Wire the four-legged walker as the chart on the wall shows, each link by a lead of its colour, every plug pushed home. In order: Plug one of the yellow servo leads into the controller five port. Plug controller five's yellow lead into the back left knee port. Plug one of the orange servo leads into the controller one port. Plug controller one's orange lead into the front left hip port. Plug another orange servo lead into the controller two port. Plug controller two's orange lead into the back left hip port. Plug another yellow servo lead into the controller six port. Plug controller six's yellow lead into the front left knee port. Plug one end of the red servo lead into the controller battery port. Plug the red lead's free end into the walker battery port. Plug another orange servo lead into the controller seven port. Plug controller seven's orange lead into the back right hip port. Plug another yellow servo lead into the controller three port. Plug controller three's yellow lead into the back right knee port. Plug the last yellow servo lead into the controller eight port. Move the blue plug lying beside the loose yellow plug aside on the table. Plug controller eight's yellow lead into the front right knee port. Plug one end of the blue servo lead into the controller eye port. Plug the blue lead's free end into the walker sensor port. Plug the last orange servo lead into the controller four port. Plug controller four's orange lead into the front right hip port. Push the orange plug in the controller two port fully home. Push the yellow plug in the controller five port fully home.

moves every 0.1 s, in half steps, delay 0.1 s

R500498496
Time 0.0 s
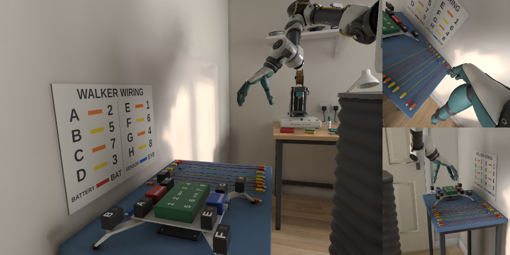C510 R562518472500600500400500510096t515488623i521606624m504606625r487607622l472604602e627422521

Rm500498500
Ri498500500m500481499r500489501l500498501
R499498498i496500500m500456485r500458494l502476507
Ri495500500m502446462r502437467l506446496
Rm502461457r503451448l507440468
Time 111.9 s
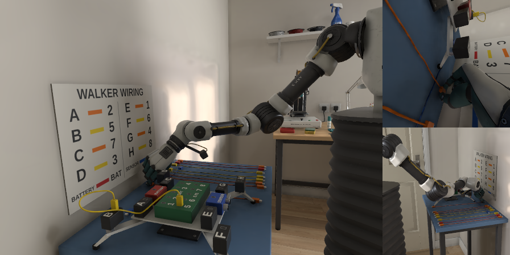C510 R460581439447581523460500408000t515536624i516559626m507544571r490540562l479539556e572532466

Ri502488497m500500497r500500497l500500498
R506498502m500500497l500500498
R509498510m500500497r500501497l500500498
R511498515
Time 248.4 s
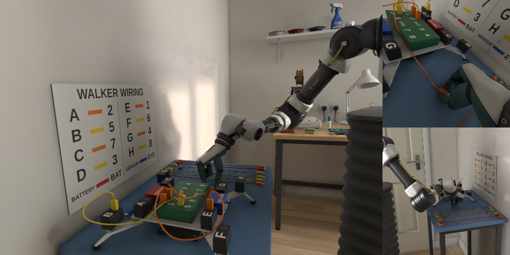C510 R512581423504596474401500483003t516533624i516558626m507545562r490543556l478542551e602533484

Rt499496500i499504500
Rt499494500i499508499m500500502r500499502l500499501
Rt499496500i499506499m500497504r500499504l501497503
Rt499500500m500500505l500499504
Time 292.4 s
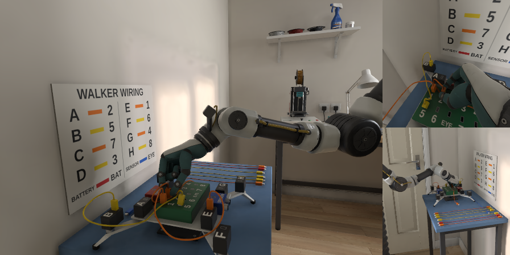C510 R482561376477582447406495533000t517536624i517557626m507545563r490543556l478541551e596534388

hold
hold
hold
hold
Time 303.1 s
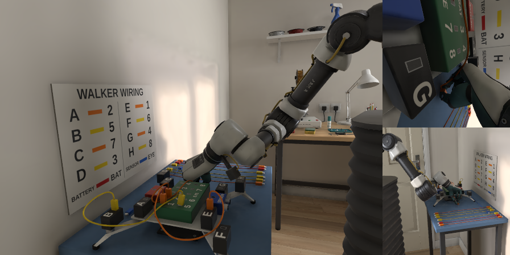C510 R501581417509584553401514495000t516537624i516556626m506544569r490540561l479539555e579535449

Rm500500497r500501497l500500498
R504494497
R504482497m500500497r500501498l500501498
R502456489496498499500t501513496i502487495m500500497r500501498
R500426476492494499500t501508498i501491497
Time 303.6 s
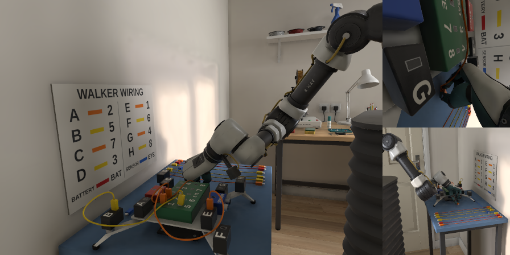C510 R501580417510584553401515495000t516537624i517555626m506544566r490541558l479540553e578534449

R501408461489488498500i501492497m500501499r499501499l500501499
R503404449487486498500t501510497i501491497r499501499
R501404437484486499500t501512496i501489496m500501499r500501499l500501499
R499408429482486499500t502514495i502488495r500501499
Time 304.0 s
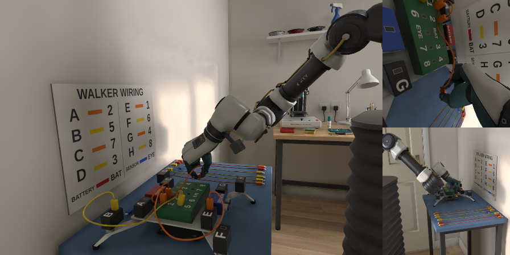C510 R501561409506588546402514486000t516536624i516555626m506545563r490542556l478541551e566521457

R499412425480484500500t502515495i502486495
R498416421480482500500t502513496i502488496
R496420419478482500500t501511496i501489496
R495424416476482500500t501507498i501493497
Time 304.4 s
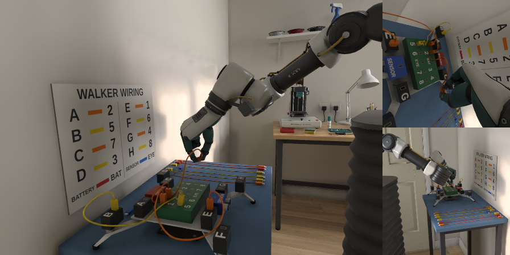C510 R501546396502593536404512474000t516537624i516556626m506545563r490543556l478542551e558514456

R493424416476482500500m500500501r500500501l500500501
R493426414475482498500
R490426412475482496500i501493498l501500501
R490430410477480496500
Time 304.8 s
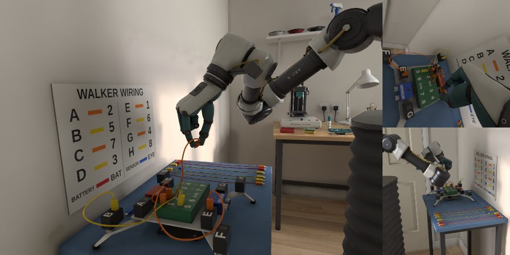C510 R499531380499598520408507461000t516536624i516556625m506545563r490543557l478542551e553521443

R486430409477478494500
R486432409478478492500
R482436412480478491500
R480438410480476491500
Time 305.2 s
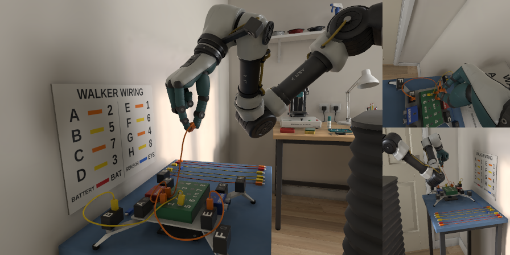C510 R496518361502600504415503447000t516536624i516556626m506545563r490543557l479542552e547526419

R470444412482476489500
R460454414484476489500
R448484438486476488500t500509498i501490497
R438522481486476490500t500510497i502489496
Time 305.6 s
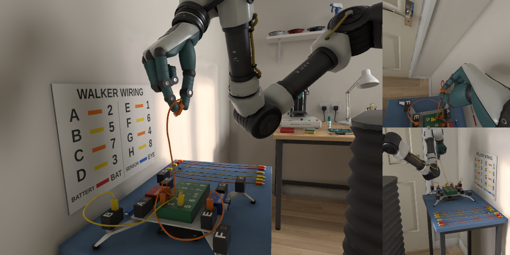C510 R490507343510599492426503433000t516536624i516556626m506545563r490543557l479542552e541520396

R437554524486478490500t500512496i502487495r500500499l500500499
R446570552486478490500t501514495i503486495m500500499
R459576564488478492500t501515494i502485494
R468580571488478492500t501516494i502484494
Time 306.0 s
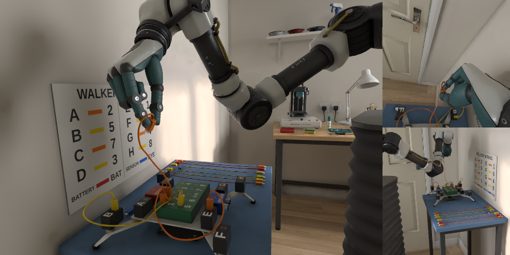C510 R479516343520597486438502421000t516537624i516555626m506545563r490543556l478542551e537515405

R477580573488478492500
R482578579489480494500
R488578577489482494500
R493580574491486496500
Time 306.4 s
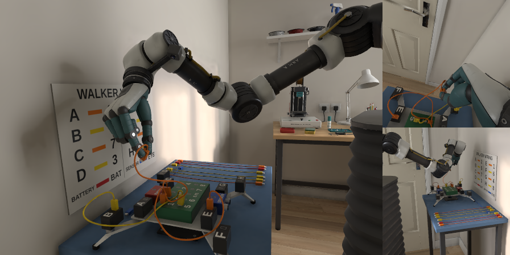C510 R473532358528594483452498412000t516537624i516556626m506545563r490543556l478542551e537513422

R498580565493490497500
R501576551
R503560530t501513496i503486495
R504538513500500500500t501508498i502491497
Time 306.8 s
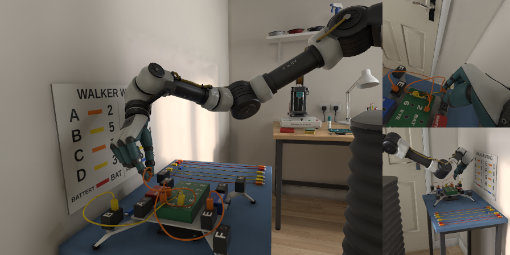C510 R472549371532593480458495409000t516537624i516556626m506545563r490543556l478542551e539512430

R505520505t500506498i501492497
Rm500500501l500500501
Rt501508497i501493497r500500501
hold
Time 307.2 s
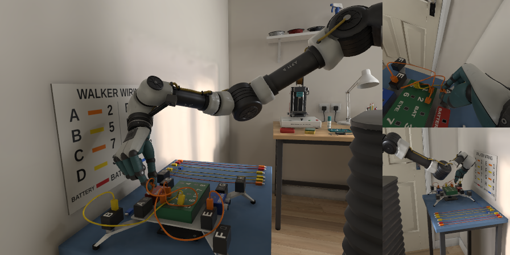C510 R472555373532593480458495409000t516536625i516555626m506545563r490543556l478542551e540514430

hold
hold
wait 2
R504494499
hold
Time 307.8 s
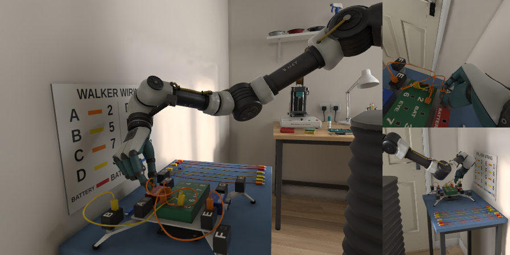C510 R472555373532593480458495409000t516536624i516556625m506545564r490543557l478542552e540514430

hold
hold
R500502500
R496510503
R494514503
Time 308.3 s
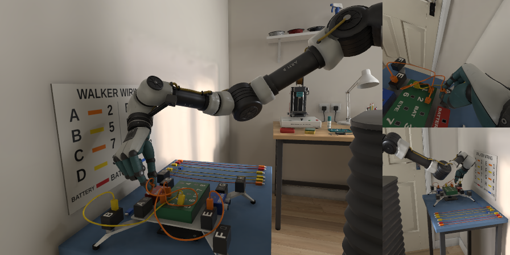C510 R471555373532593480458495409000t516536624i516556625m506545564r490543557l478542552e540514430

R496514503502500500500
R496510503
R496508503
R496502503
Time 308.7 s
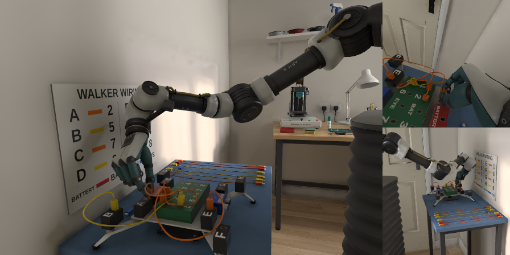C510 R470559373532593481458496409000t516536624i516556625m506545564r490543557l478542552e540514427

R496500503
R496494503t500507498m500500501
R496496503
R494496503t500509497i501491497
